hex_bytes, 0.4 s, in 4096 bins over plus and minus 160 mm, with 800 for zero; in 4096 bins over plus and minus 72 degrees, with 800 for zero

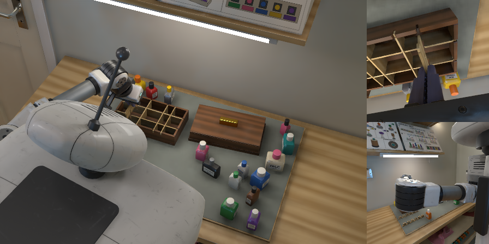R -154 1203 1153, 15 91 38, -93 0 37, 2. Base. Camera 1303, 1 75 66, 100 -1 0

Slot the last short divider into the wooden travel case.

84A7FC8BF800800800FFE800800800
